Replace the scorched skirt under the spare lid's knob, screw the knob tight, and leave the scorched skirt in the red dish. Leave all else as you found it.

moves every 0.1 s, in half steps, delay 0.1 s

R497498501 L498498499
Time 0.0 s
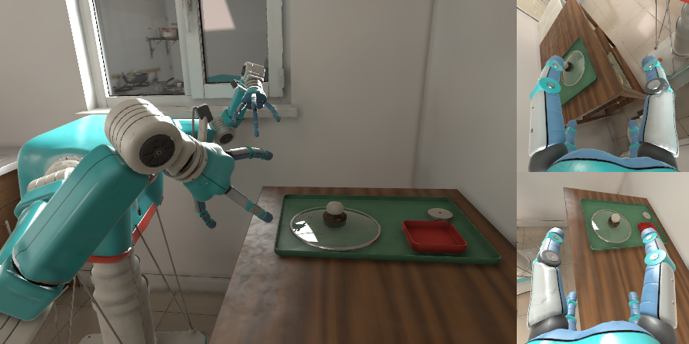C520 R489556387543560567560536429126t500427623i572500623m500572623r428500623e416575342 L495557539503564423400504500126t500573623i573500623m500427623r427500623e459580608

B503500495
B510500482
R501498498 B518499463
R499498497 L501498498 B526498447
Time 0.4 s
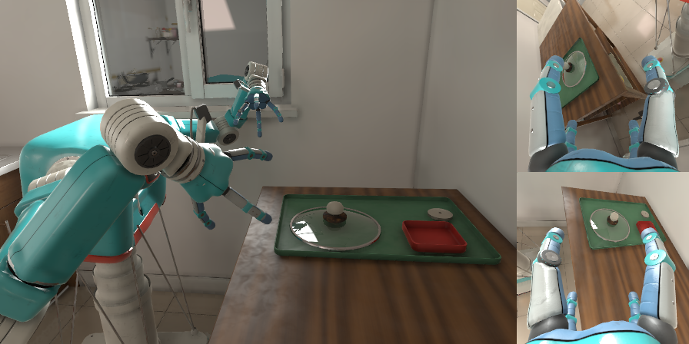C520 R488556384545560565558536427126t500427623i572500623m500572623r428500623e415575341 L499557536500564423400504503126t500573623i573500623m500427623r427500623e463580607

L502498497 B531497439
B533495439
R498498499 B532493448
R499498497 B527491466
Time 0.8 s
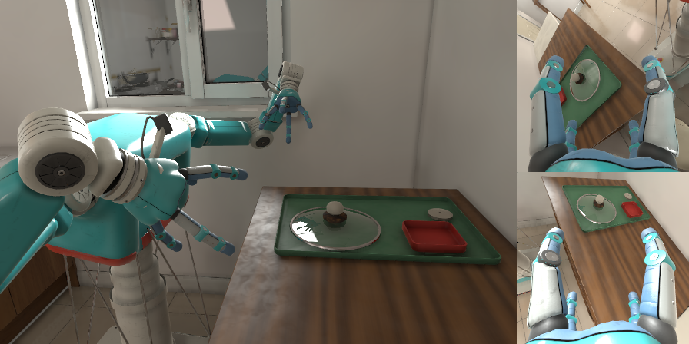C520 R476556362560560553539536415126t500427623i572500623m500572623r428500623e394575339 L522557507482564425404504527126t500573623i573500623m500427623r427500623e506580583

B519490486
R500496504 L497496505 B510488503
hold
hold
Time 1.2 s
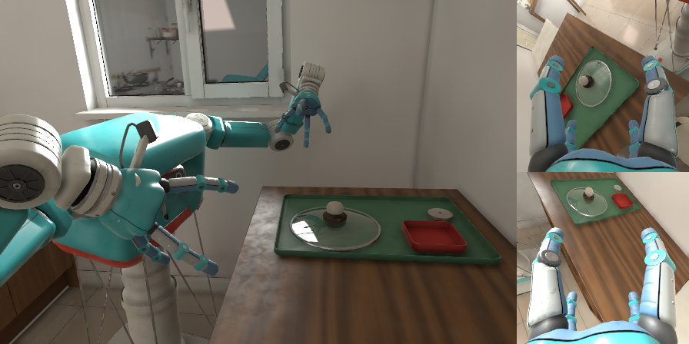C520 R478556359561560551536536414126t500427623i572500623m500572623r428500623e394575338 L528557503480564426405504529126t500573623i573500623m500427623r427500623e514580579

hold
hold
hold
hold
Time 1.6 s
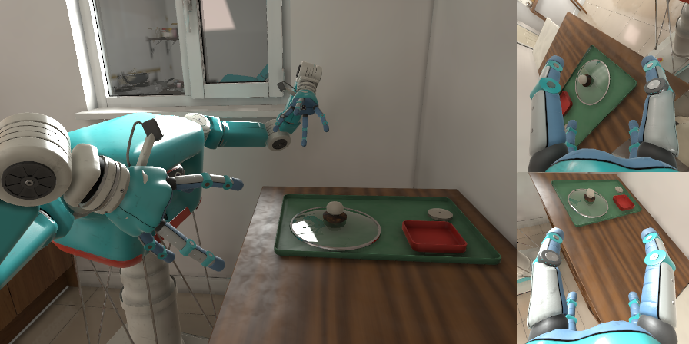C520 R478556360561560551537536414126t500427623i572500623m500572623r428500623e395575338 L528557504480564426404504529126t500573623i573500623m500427623r427500623e514580579

R506502518495498497500t500502500i499500500m500499500r501500500 L500500488506500499500t500498500i498500500m500502500r502500500 B500500500
R514510539489496495500t500510500i490500500m500490500r510500500 L503504476510498499500t500490500i490500500m500510500r510500500
R524518564483496494500t500512500i488500500m500488500r512500500 L507508462517496499500t500488500i488500500m500512500r512500500e513464482
R533524584476494492500t500511500i489500500m500489500r511500500 L513512449523496498500t500489500i489500500m500511500r511500500e517452473
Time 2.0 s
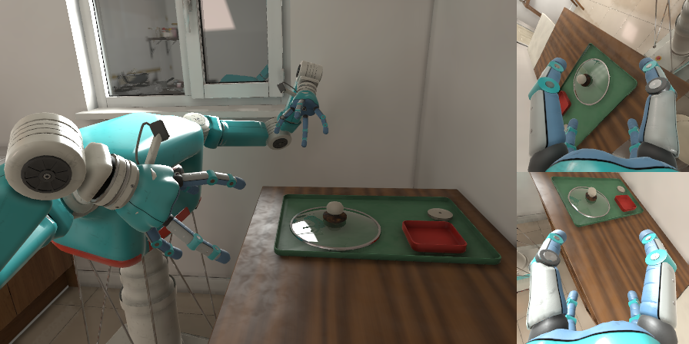C520 R479558365561562549539531413120t500433624i567500624m500567624r433500624e395575338 L528558500481568429404503528120t500567624i567500624m500433624r433500624e514578578

R537526596473492490500t500507499i490500499m500490499r510500499 L517516435529494495500t500492500i489500500m500511500r511500500e523448448
R537528600473490490500t500506500i489500500m500489500r511500500 L516518425534494495500t500494500i489500500m500511500r511500500e524442430
R538530601472490492500t500505500i489500500m500489500r511500500 L517520419536494494500t500495500i489500500m500511500r511500500e519434427
R539530604472490492500t500506500i488500500m500488500r512500500 L517520419536492494500t500495500i489500500m500511500r511500500e513430421
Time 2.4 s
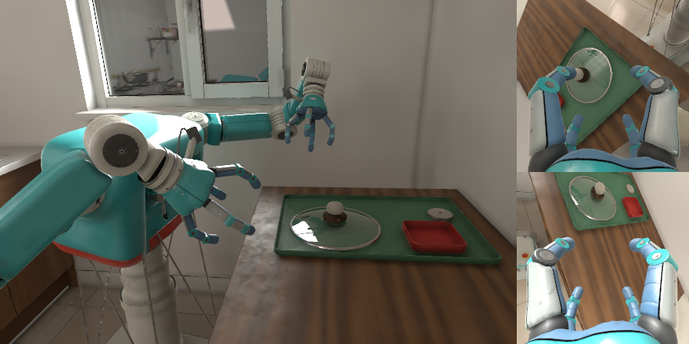C520 R489566388562568539546508412094t500445623i552500623m500552623r448500623e403568337 L533563483486585449403498524093t500555624i552500623m500448623r448500623e520563563

R539528604472490492500t500507500i489500500m500489500r511500500 L517520419535492493500t500494500i489500500m500511500r511500500e507436413
R541530605472490492500t500507500i490500500m500490500r510500500 L520520418535492493500t500493500i489500500m500511500r511500500e499438403
R541528605472490492500t500508500i495500500m500495500r505500500 L520520418535490493500t500492500i490500500m500510500r510500500e490440395
R539528604472490492500t500508500i497500500m500496500r503500500 L517520419536490492500t500491500i495500500m500505500r505500500e481450382
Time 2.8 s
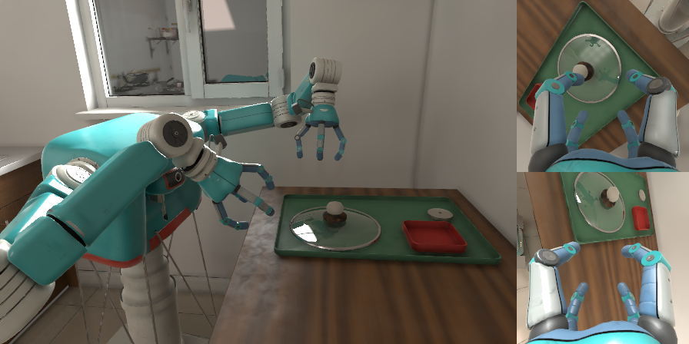C520 R497572407564571530552489415076t500452623i541500623m500541623r459500623e419566339 L537568468491595469402497519076t500549624i541500624m500459624r459500624e521553548

R537530603473488495500t500505500m500499500 L516522421534492491500t500492500i496500500m500504500r504500500e467452374
R538530601472488497500t500506499i485500497m500485497r515500497 L516520425531494491500t500498500i494500499m500506499r506500499e455458371
R539532597473490495500t500503500i499500500m500499500r501500500 L515520441524502491500t500487497i478500493m500522493r522500493
R540534588477492495500t500509499i490500498m500490498r510500498 L510524457517510492500t500496499i498500499m500502499r502500499
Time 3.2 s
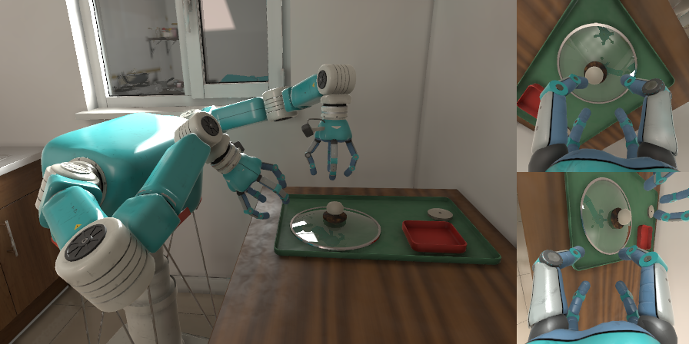C520 R506580431565574519558468425059t500460623i533500622m500533622r467500622e453565356 L542573451498600495401499514057t500539623i531500622m500469622r469500622e512541516

R539540566482494498500t500501500i506500501m500506501r494500501 L505532477510520495500t500486497i488500496m500512496r512500496
R536542541489496498500 L502530489504528498500t500501501i511500503m500489503r489500503
R529538522 L499524497501526498500t500502501
R521530511498498499500 L497516501500518500500
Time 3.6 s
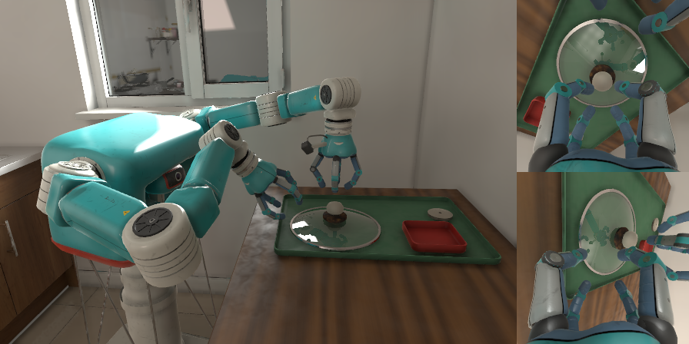C520 R514589442565575514560461431062t500462623i538500623m500537623r462500623e463568366 L543580448500600500405500531050t500533623i531500622m500469622r469500622e509544510

R511516505
hold
hold
R498496499
hold
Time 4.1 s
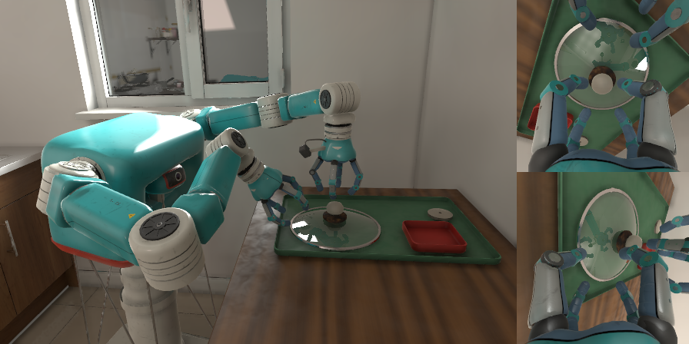C520 R516592442565574514561460431064t500461623i539500623m500538623r461500623e463570367 L542581448500600500406500534057t500535623i535500623m500465623r465500623e510545510

hold
hold
hold
R497496501
R497494501 L497494501
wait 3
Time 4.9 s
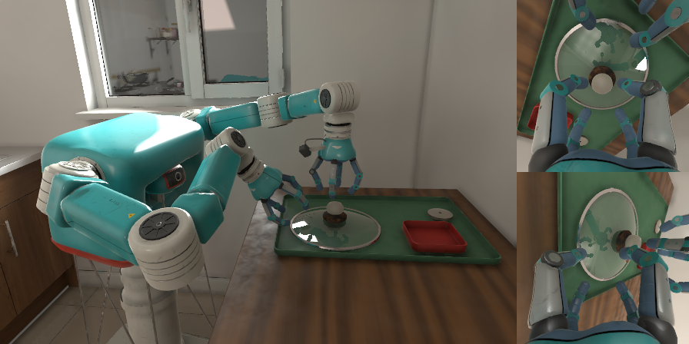C520 R516591442565574514561460431064t500461623i539500623m500538623r461500623e463570367 L542581448500600500406500534057t500535623i535500623m500465623r465500623e510545510

R499502502t500504500i496500500m500496500r504500500 L499500502500506500500
R502506501t500512500i488500500m500488500r512500500 L499504502500512500500
R503510502i488500500m500488500r512500500 L497508501500518500500
R505514503t500511500i488500500m500488500r512500500 L498510499500522500500
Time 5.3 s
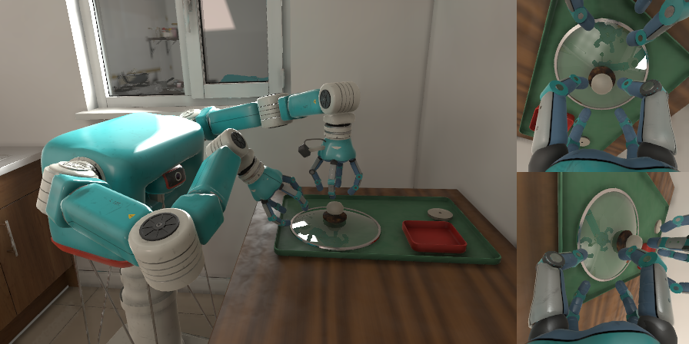C520 R516593442565574514560460431051t500468623i533500623m500533623r467500623e463570367 L542582448500600500408500539057t500535623i535500623m500465623r465500623e510545511

R505516503t500511500i487500500m500487500r513500500 L498512499500528500500
R506516501t500511501i487500500m500487500r513500500 L497514501500532500500
R506516501t500509500 L497516501500532500500
R506516501t500509496i486500494m500486494r514500494 L499516502500532500500
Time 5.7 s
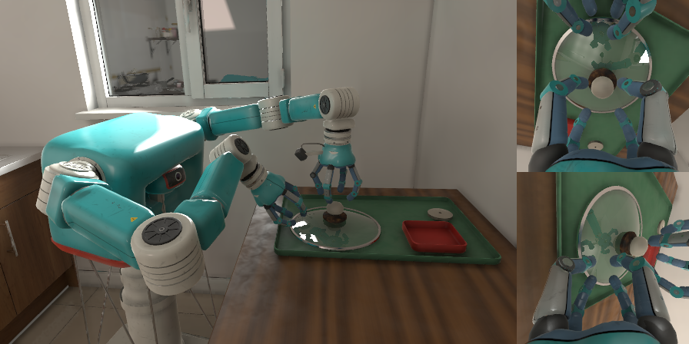C520 R517596442565574514560460431027t500480623i521500624m500520624r479500624e463572367 L542585448500600500417500555057t500535623i535500623m500465623r465500623e511547511

R506516501500502500500t500504499i496500499m500496499r504500499 L497514501500526500500
R506514501t500508496i488500494m500488494r512500494 L497512501500522500500
R503512502t500515491i479500486m500479486r521500486 L497512501500518500500
R502510501t500499500i500500501m500499500r500500501 L500514500500516500500
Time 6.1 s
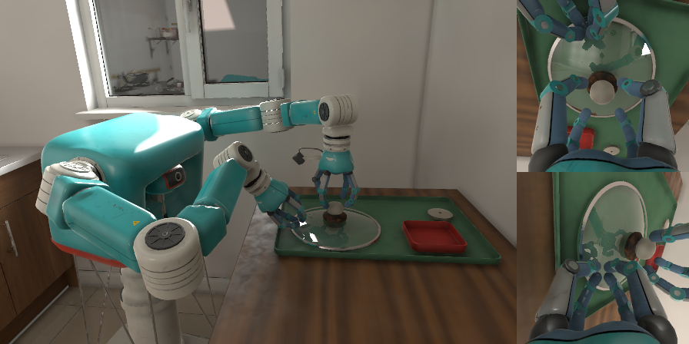C520 R519600443565575514560460430009t500488621i510500621m500510621r490500621e463575368 L542589448500600500429500571057t500535623i535500623m500465623r465500623e512549512

R502506501t500499501i499500500m500499500r501500500 L500514500500514500500
R499504502t500495504i507500504m500506504r493500504 L497512501500514500500t500496500i496500500m500504500r504500500
R499504502t500500501i499500500m500498500r501500500 L497508501498512499500t500488500i488500500m500512500r512500500
R499504502t500498502i505500502m500504502r495500502 L499506502498508499500i488500500m500512500r512500500
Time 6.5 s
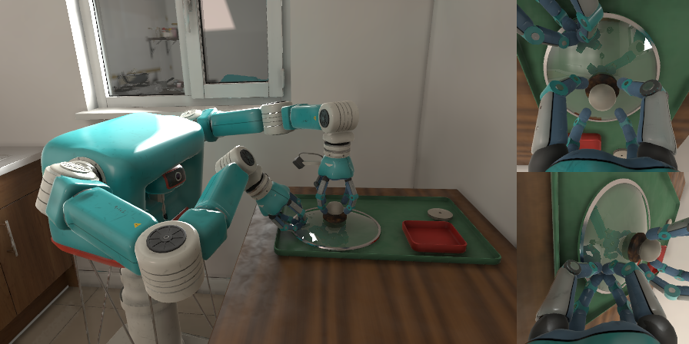C520 R520602443565575514560460430008t500489622i509500621m500510621r491500621e463576368 L542592448500600500439500579054t500533623i534500623m500466623r466500623e513551513

R500504500i503500502r497500502 Lt500496500i495500499m500505499r505500499
R498504499t500498501i504500502r496500502 Lt500486494i479500491m500521491r521500491
R498504499 Lt500477488i467500480m500534480r533500480
R498506499 Lt500471482i460500471m500541470r540500471
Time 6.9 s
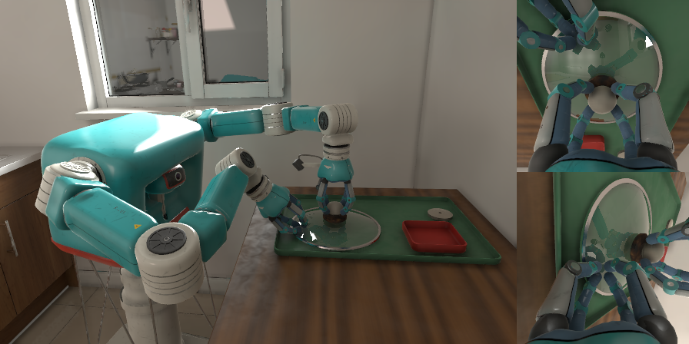C520 R520603443565574514560460430010t500489622i512500623m500512623r489500622e463577368 L542593448500600500441501581034t500523622i524500622m500475622r476500622e513552513

Rt500497502r497500501 Lt500472482i460500470m500541469r540500470
Rt500496502 Li461500471m500540470r539500471
Rt500495503r496500502 Lt500474483i462500472m500540471r538500472
Lt500474484m500539472
Rt500494503r495500502 Li462500473r538500473
Rr495500502
Rt500493504r494500503 L498494499
hold
Rt500492504r494500503
R500506500t500491503r494500503
Rt500491503
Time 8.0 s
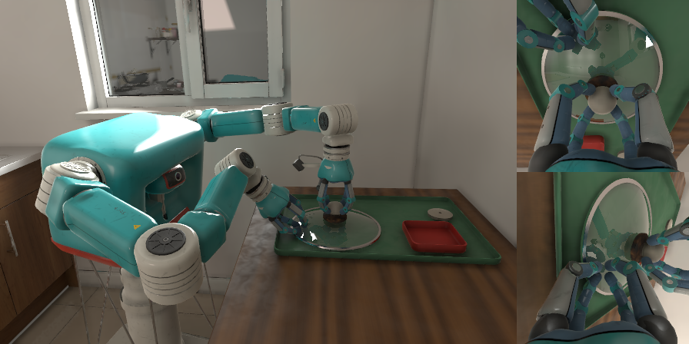C520 R520603443566574514560460430010t500489622i513500623m500513623r488500623e463577368 L542593448500600500441501581032t500522621i523500622m500476622r477500622e513552513

Rt500491503r493500503
Rt500491503 L497494501500494500500
R499510502t500490504 L497498501500484500500
R499512502r492500503 L497500501500466500500t500475485i463500474m500539473r537500474
L497500501500448500500
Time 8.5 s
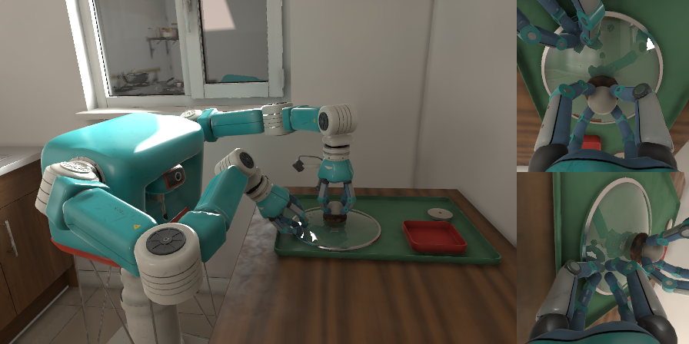C520 R520603443566574514560460430011t500488622i513500623m500513623r488500623e463577368 L542594448501600499431501572032t500522621i523500622m500476622r477500622e513552513

Rt500490504 L498500499500424500500
L498500499500402500500
Rt500489505r491500504 L498500499500388500500
L498500499500384500500
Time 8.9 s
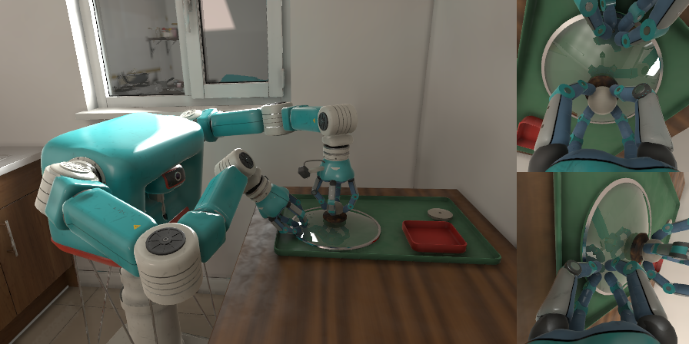C520 R520603443566574514560460430011t500488622i513500623m500513623r488500622e463577368 L542594448500600500403501525032t500522621i523500622m500476622r477500622e513551513

L497500501500384500500
Rt500488505r490500504 L497500501500384500500
L497498501500384500500
R501512498 L498498499500384500500
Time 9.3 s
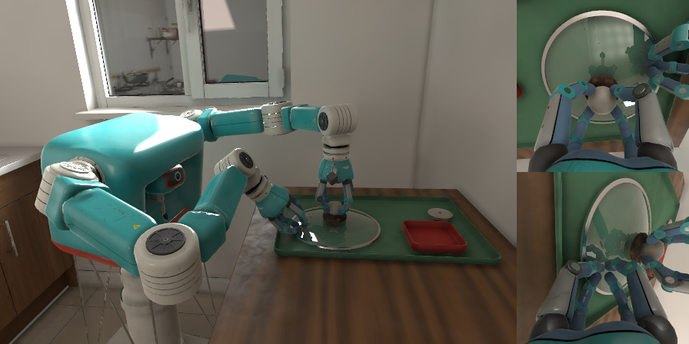C520 R519603443566574514560460430011t500488623i513500623m500513623r488500623e463577368 L542593448500600500424500434032t500522621i523500622m500476622r477500622e513551513

Rt500487504r490500504 L498498499500384500500
L498496499500384500500
Rr490500504 L497496501500384500500
Rr489500504 L497496501501384498500
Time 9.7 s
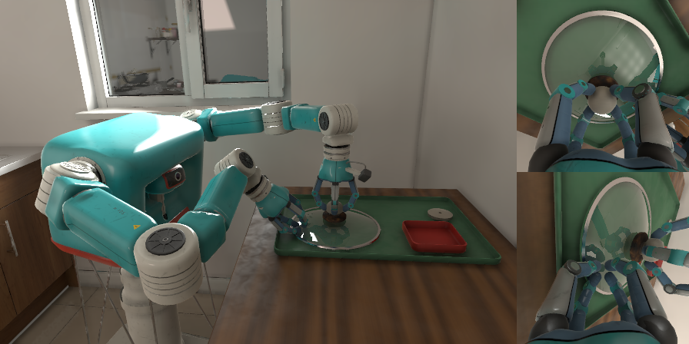C520 R519603443566574514560460430012t500487623i513500623m500513623r488500623e463577368 L542593448500600500489500401032t500522621i523500622m500476622r477500622e513551513

Rt500488505 L498494499501384498500
L498494499500384500500e499502497
L497494498500384500500
Rr489500504 L497494498500384500500
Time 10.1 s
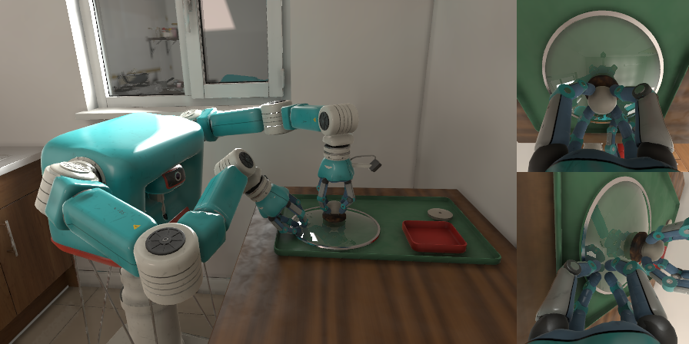C520 R519603443566574514560460430012t500487623i513500623m500513623r487500623e463577368 L542593448500600500568500426032t500522621i523500622m500476622r477500622e513550513

L497494498501384498500
Rr489500504 L496494500501384498500
L497494498499384497500
L497494498498384499500
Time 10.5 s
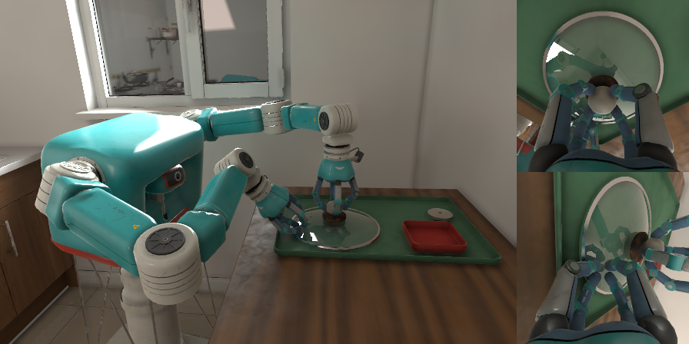C520 R519603443566574514560460430012t500487623i513500623m500513623r487500623e463577368 L542593448500600500600500503032t500522621i523500622m500476622r477500622e512550513

Rt500489504 L497492498500384500500
Rr488500504 L497494498500384500500
L497494498500384500500
L496494500500382500500
